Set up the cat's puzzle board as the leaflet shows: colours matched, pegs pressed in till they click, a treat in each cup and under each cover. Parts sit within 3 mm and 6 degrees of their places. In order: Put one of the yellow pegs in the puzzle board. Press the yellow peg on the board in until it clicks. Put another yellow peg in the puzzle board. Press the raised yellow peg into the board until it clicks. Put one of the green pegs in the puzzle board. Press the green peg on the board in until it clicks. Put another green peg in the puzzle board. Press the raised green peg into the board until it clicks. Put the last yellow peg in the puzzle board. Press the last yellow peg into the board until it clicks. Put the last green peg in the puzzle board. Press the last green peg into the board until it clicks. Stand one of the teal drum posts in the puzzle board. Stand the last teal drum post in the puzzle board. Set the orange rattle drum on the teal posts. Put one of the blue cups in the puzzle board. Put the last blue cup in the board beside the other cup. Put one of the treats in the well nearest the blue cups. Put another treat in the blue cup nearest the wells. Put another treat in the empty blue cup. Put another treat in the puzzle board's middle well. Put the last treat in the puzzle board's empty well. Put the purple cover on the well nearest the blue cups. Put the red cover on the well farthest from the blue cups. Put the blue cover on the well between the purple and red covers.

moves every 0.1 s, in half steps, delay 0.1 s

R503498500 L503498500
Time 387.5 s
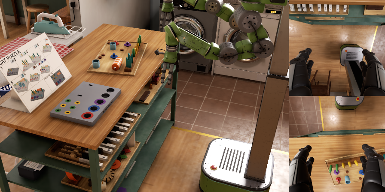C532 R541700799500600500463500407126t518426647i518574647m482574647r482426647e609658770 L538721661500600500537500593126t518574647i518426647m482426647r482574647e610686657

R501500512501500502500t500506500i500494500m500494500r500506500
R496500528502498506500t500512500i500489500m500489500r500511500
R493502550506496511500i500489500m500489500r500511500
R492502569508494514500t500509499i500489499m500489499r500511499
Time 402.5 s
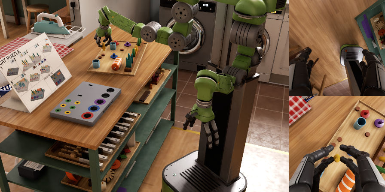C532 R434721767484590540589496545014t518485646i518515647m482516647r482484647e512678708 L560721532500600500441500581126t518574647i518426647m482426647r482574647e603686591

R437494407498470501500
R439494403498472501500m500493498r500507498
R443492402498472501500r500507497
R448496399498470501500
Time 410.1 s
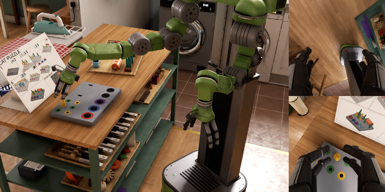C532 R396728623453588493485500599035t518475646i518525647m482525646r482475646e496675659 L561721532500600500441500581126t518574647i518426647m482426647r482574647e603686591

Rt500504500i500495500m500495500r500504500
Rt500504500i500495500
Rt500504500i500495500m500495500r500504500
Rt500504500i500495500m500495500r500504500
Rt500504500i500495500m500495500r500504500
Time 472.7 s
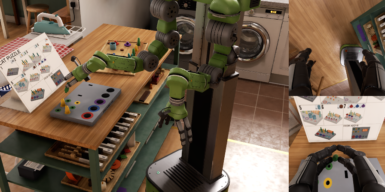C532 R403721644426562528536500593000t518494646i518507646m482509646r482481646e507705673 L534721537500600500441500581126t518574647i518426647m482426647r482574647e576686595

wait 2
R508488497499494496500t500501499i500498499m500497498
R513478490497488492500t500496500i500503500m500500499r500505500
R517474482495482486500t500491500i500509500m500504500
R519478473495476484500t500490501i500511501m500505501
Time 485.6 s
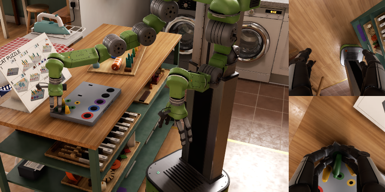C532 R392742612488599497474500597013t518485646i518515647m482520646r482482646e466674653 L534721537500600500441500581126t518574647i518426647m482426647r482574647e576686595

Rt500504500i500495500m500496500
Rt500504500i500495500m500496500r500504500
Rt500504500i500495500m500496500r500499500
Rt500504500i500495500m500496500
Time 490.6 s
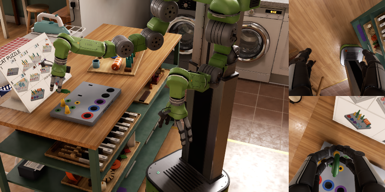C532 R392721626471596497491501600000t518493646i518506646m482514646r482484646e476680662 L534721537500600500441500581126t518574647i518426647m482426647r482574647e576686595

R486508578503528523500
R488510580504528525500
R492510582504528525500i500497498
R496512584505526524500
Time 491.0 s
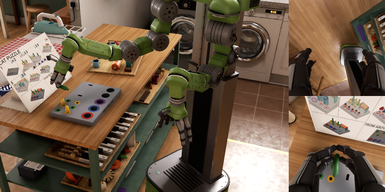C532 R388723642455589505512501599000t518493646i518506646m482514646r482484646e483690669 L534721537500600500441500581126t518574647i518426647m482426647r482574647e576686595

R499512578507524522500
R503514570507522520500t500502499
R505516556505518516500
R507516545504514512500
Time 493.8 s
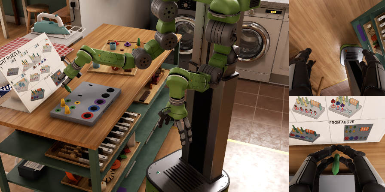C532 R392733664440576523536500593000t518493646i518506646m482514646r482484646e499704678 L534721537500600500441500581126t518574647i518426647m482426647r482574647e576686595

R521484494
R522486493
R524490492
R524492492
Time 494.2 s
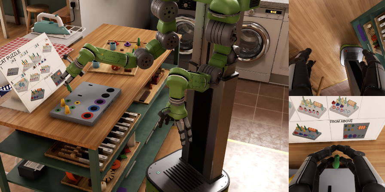C532 R396731663440577523536500593000t518493646i518506646m482513646r482484646e501704678 L534721537500600500441500581126t518574647i518426647m482426647r482574647e576686595

R526494491
R527496492
R527496492t500502499
R527498492
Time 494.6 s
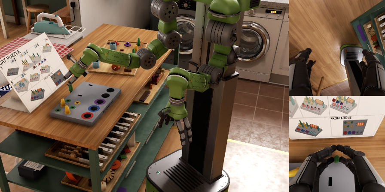C532 R401730661440576523536500593000t518493646i518506646m482513646r482485646e505705678 L534721537500600500441500581126t518574647i518426647m482426647r482574647e576686595

R527500492
R527502492
R524506492
R515502496
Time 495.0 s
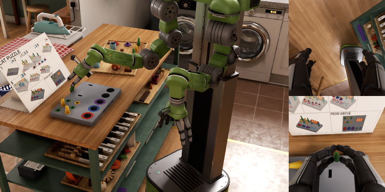C532 R406730659440577523535500593000t518493646i518506646m482513646r482485646e508705679 L534721537500600500441500581126t518574647i518426647m482426647r482574647e576686595

R507498500
R503488500
R500476500
R500460500
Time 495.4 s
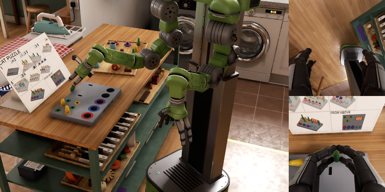C532 R407729658440577523536500593000t518493646i518506646m482513646r482485646e510706679 L534721537500600500441500581126t518574647i518426647m482426647r482574647e576686595

R501452502
R501464502
hold
hold
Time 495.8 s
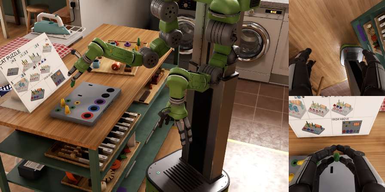C532 R407721658440577523536500593000t518493646i518506646m482513646r482485646e508703678 L534721537500600500441500581126t518574647i518426647m482426647r482574647e576686595

hold
R503492488499494496500
R505484474498488494500
R506484455497484490500
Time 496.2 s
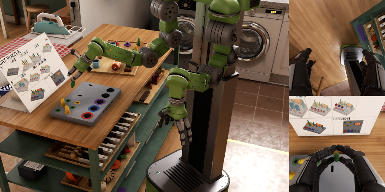C532 R407721656441578521533500594000t518493646i518506646m482513646r482485646e507702678 L534721537500600500441500581126t518574647i518426647m482426647r482574647e576686595

R504490442498480487500
R502496430498474484500
R504500422498470481500
R504504419500470480500
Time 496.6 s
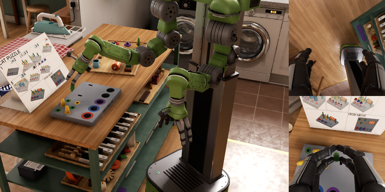C532 R408719643446584511517498599000t518493646i518506646m482513646r482485646e503699674 L534721537500600500441500581126t518574647i518426647m482426647r482574647e576686595

R504508422498470481500
R504510429500472483500
R501512439501476484500
R501512452500480487500
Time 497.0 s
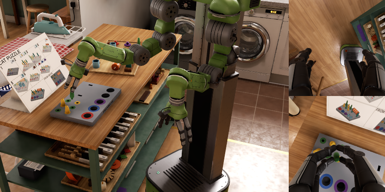C532 R409722627457590502496496600000t518493646i518506646m482513646r482485646e496694667 L534721536500600500441500581126t518574647i518426647m482426647r482574647e576686595

R501512462498484491500
R501512474499490496500
R500508487500494497500
R502504496
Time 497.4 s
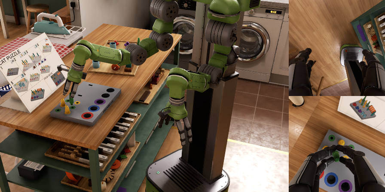C532 R408725619463593498487496599000t518493646i518506646m482513646r482485646e492691663 L534721536500600500441500581126t518574647i518426647m482426647r482574647e576686595

hold
hold
R501498502
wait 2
R503500500
R504504502
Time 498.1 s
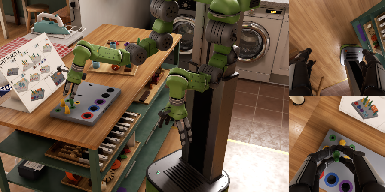C532 R408725618463593498486497599000t518493646i518506646m482513646r482485646e491691663 L534721536500600500441500581126t518574647i518426647m482426647r482574647e576686595

R504506502
R501506502
R501506502
R501506502
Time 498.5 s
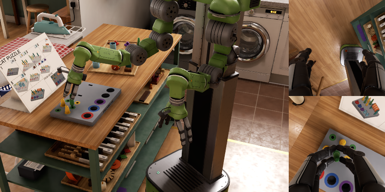C532 R409727618463593498486497599000t518493646i518506646m482513646r482485646e492691663 L534721537500600500441500581126t518574647i518426647m482426647r482574647e576686595

R501506502
R501506502
R501504502
R502504503
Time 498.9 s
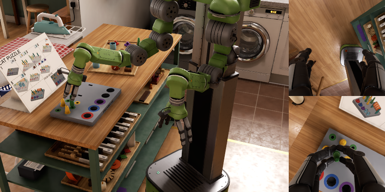C532 R409728618463593498486496599000t518493646i518506646m482513646r482485646e492692663 L534721536500600500441500581126t518574647i518426647m482426647r482574647e576686595

hold
hold
R503500500
hold
hold
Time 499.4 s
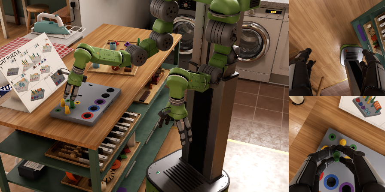C532 R409729619463593498486497599000t518493646i518506646m482513646r482485646e492692663 L534721537500600500441500581126t518574647i518426647m482426647r482574647e576686595

R501498502
hold
R501500502
R501504502
R501504502
R501504502
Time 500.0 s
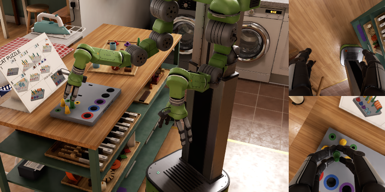C532 R409729618463593498486497599000t518493646i518506646m482513646r482485646e492693663 L534721537500600500441500581126t518574647i518426647m482426647r482574647e576686595

hold
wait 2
Rt500499499i500500499m500498499r500502499
Rt500490501i500510501m500504500r500497500
Rt500481501i500521501m500510501r500492501
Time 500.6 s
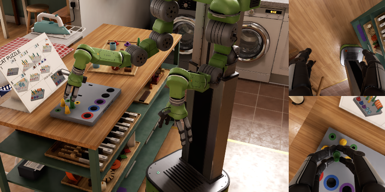C532 R409730618463593498486497599000t518492645i518506646m482513646r482485646e492693663 L534721536500600500441500581126t518574647i518426647m482426647r482574647e576686595

Rt500481501i500521501m500512501r500491501
Rt500488500
Rt500496500i500506500r500496500
hold
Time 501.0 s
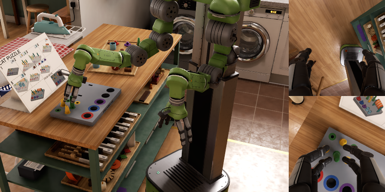C532 R409730618463593498486497599037t518473647i518526647m482523647r482477647e492693663 L534721536500600500441500581126t518574647i518426647m482426647r482574647e576686595

Rt500501500i500499500
hold
Rt500502500
R501498502
hold
R501496502t500501500i500499500
hold
R501496502
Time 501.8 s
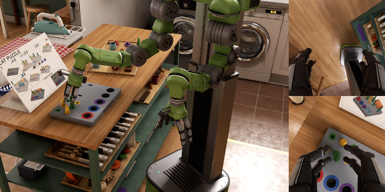C532 R409730618463593498486497599036t518475647i518526647m482525647r482475647e492693663 L534721536500600500441500581126t518574647i518426647m482426647r482574647e576686595

R501494502
R501486502
R501474502
R503468500
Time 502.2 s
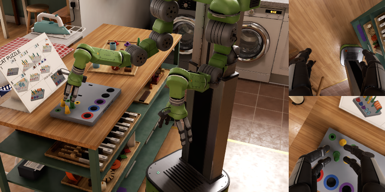C532 R409729618463593498486497599034t518475647i518525647m482525647r482475647e492692663 L534721536500600500441500581126t518574647i518426647m482426647r482574647e576686595

R501468502
R501476502
R501486502
hold
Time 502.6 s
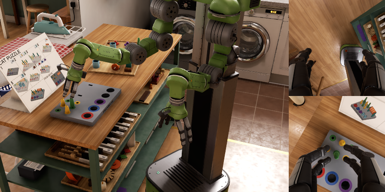C532 R409723618463593498486497599034t518475647i518525647m482525647r482475647e491690662 L534721536500600500441500581126t518574647i518426647m482426647r482574647e576686595

hold
Ri500498500m500499500r500501500
Rt500505500i500494500m500494500r500505500
hold
Rt500505500i500494500m500494500r500505500
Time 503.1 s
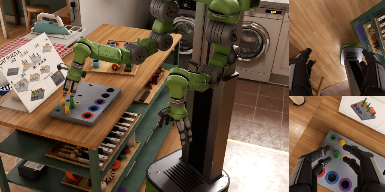C532 R409722618463593498486497599029t518477647i518522647m482523647r482478647e491690662 L534721536500600500441500581126t518574647i518426647m482426647r482574647e576686595

Rt500505500i500494500m500494500r500506500
Rt500505500i500494500m500494500r500506500
Rt500505500i500494500m500494500r500506500
Rt500505500i500494500m500494500r500506500
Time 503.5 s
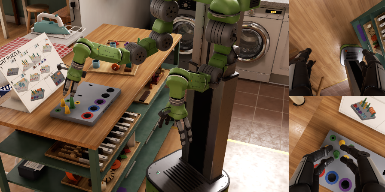C532 R409722618463593498486497599016t518484647i518516647m482516647r482484647e491690662 L534721536500600500441500581126t518574647i518426647m482426647r482574647e576686595

Rt500505500i500494500m500494500r500506500
Rt500505500i500494500m500494500r500506500
Rt500505500i500493499m500494499r500506499
Rt500505500i500494499m500494499r500506499
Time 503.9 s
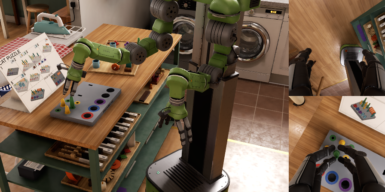C532 R409722618463593498486497599003t518490647i518509647m482509647r482491647e491690662 L534721536500600500441500581126t518574647i518426647m482426647r482574647e576686595

Rt500505500m500496500r500505500
R501500502t500503499i500494498m500494498r500505498
R500502500t500514493i500478489m500479489r500521489
R500502500t500508496i500488494m500488494r500512494
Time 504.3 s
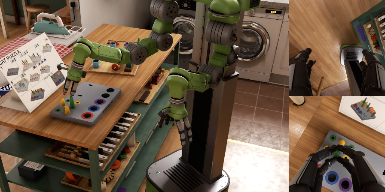C532 R409722618463593498486497599000t518493647i518506647m482506647r482494647e491690662 L534721536500600500441500581126t518574647i518426647m482426647r482574647e576686595

R500504500t500504499i500494498m500494498r500506498
R500504503t500503499i500495498m500495498r500505498
R500504503r500505498
R501506502t500503498
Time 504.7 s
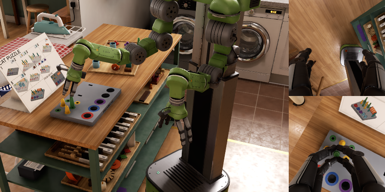C532 R408723618463593498486496599000t518493647i518505647m482506647r482494647e491690662 L534721536500600500441500581126t518574647i518426647m482426647r482574647e576686595

R501508502m500495497
R501510502
R498514501r500505497
R498524501r500504498
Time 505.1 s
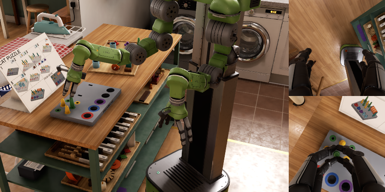C532 R408724618463593498486497599000t518492647i518505647m482507647r482494646e491690662 L534721537500600500441500581126t518574647i518426647m482426647r482574647e576686595

R500538503i500495498
R502540503
R504536505t500503498
hold
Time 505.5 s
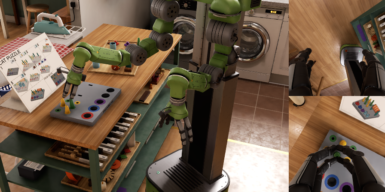C532 R408727618462593497486497599000t518492647i518505647m482507646r482493646e491692662 L535721537500600500441500581126t518574647i518426647m482426647r482574647e576686595

Rm500494499r500505499
R498530504i500496498
R498518504t500500499i500499498m500497499r500502499
R498498504t500490500i500511500m500508501r500492501
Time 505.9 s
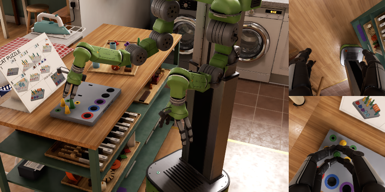C532 R408727618463593497486497599000t518492646i518505647m482507646r482493646e491692662 L535721537500600500441500581126t518574647i518426647m482426647r482574647e576686595

R498476504t500481500i500522500m500519501r500481501
R498452504t500480501i500524501m500521501r500479501
R501454524498504501500t500487500i500517500
R498472557498514501500t500495500i500508500
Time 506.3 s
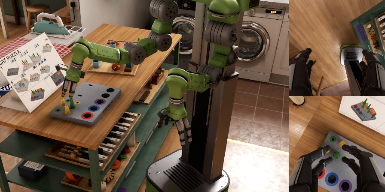C532 R407721618463593498486497599035t518473647i518524647m482524647r482477647e490689662 L534721536500600500441500581126t518574647i518426647m482426647r482574647e576686595

R492492589500522500500
R490498606500528500500
R487502612502532499500t500501500
R489502614502532499500i500499500
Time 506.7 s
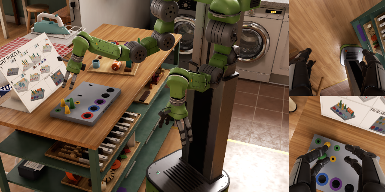C532 R406719638463593503503498600042t518471646i518529647m482528647r482472647e491690668 L534721537500600500441500581126t518574647i518426647m482426647r482574647e576686595

R491502614500534500500
R493500616500534500500
R494500615502534499500
R495500616502536499500
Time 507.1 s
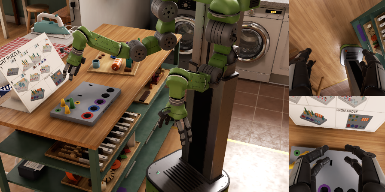C532 R404720665466593513529498596040t518472646i518528647m482528647r482472647e493692678 L534721537500600500441500581126t518574647i518426647m482426647r482574647e576686595

R499500614500536500500
R500500613500536500500
R503500613502536499500
R504500615502536499500
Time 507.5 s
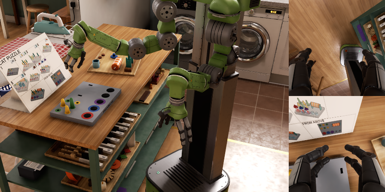C532 R403720686470593519550498586040t518472646i518528647m482528647r482472647e493692684 L534721537500600500441500581126t518574647i518426647m482426647r482574647e576686595

R507500615500538500500
R511500614500538500500
R516500614500538500500
R519500611500536500500
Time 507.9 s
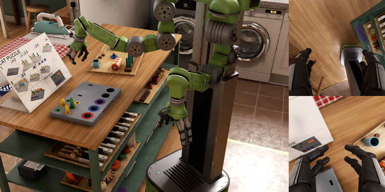C532 R405720710477594526572498570040t518472646i518528647m482528647r482472647e491692690 L534721537500600500441500581126t518574647i518426647m482426647r482574647e576686595

R525498612503536500500
R528498609503538500500
R532498609500538500500
R537498608500536500500
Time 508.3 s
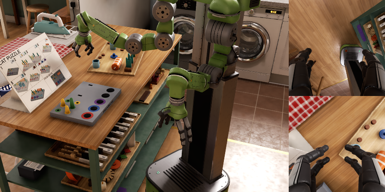C532 R410721734485594532588499548040t518472646i518528647m482528647r482472647e490691698 L534721537500600500441500581126t518574647i518426647m482426647r482574647e576686595

R541498607500536500500
R545498606501538502500
R550498603503536500500
R556498600502536499500
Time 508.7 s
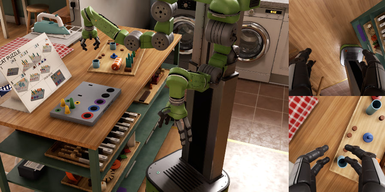C532 R419721757493594534598499522040t518472646i518528647m482528647r482472647e489690706 L534721537500600500441500581126t518574647i518426647m482426647r482574647e576686595

R561498597500536500500
R566498593501536502500
R571498590501536502500
R574496587500536500500
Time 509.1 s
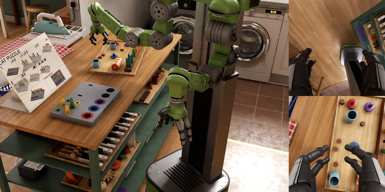C532 R432721777502594534600499496040t518472646i518528647m482528647r482472647e491689714 L534721537500600500441500581126t518574647i518426647m482426647r482574647e576686595

R578498584500538500500
R582498581502536499500
R586500577502536499500
R590498572501536502500
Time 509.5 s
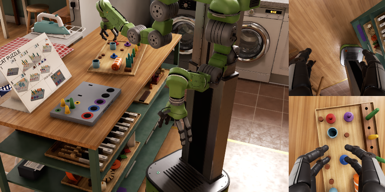C532 R449721795511594532595499470040t518472646i518528647m482528647r482472647e494688723 L534721537500600500441500581126t518574647i518426647m482426647r482574647e576686595

R594500567501536502500
R597500565502536499500
R600502559502536499500
R602502555500536500500
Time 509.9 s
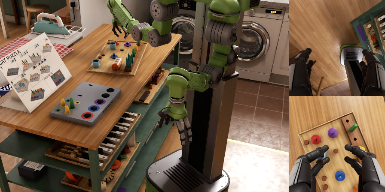C532 R469721809519594528584499446040t518472646i518528647m482528647r482472647e499687731 L534721537500600500441500581126t518574647i518426647m482426647r482574647e576686595

R596504547500534500500
R587506539500530500500
R573510530502524499500
R559510521503518500500
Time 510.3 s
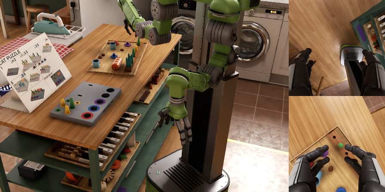C532 R488723819525594523569499427040t518472646i518528647m482528647r482472647e505686737 L534721537500600500441500581126t518574647i518426647m482426647r482574647e576686595

R540512513502512499500
R525512506500508500500
R511508502500504500500
hold
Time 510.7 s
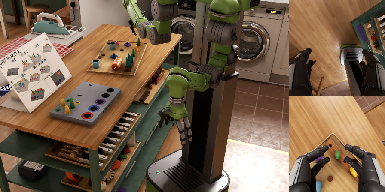C532 R496726821526594521563500422040t518472646i518528647m482528647r482472647e508687740 L534721537500600500441500581126t518574647i518426647m482426647r482574647e576686595

hold
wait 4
R503498498
hold
hold
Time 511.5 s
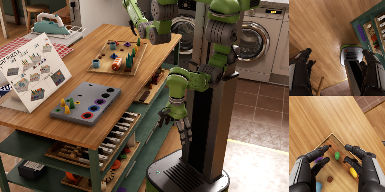C532 R496726821527594521562500422040t518472646i518528647m482528647r482472647e508687739 L534721537500600500441500581126t518574647i518426647m482426647r482574647e576686595

R502500499
R503510498t500505500i500495500m500495500r500505500
R503524498
R503538498i500495500m500495500r500505500
R502544499t500504500i500495500m500495500r500505500
